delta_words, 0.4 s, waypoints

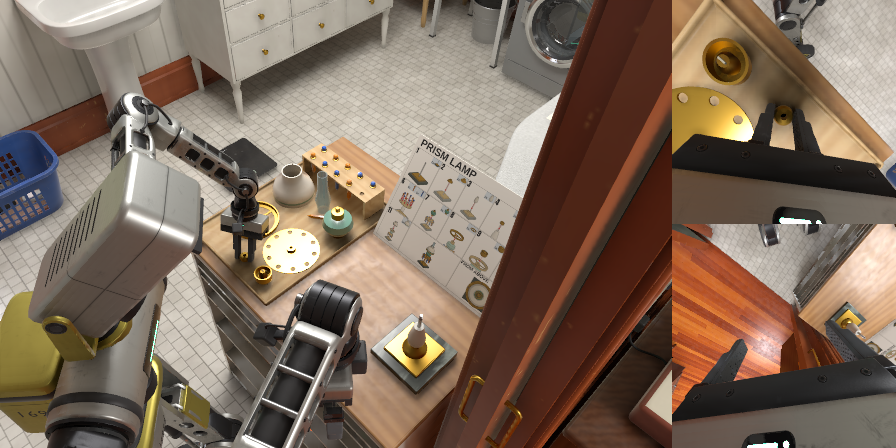R -8 752 344, 0 100 0, -5 0 100, 110. L -241 1128 883, -10 95 -29, -95 -1 30, 26. Base. Camera 1151, 0 75 66, 100 0 0

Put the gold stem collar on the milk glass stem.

R right 0 L right 37 up 42 near 23 ccw 1 close 10 B500500500
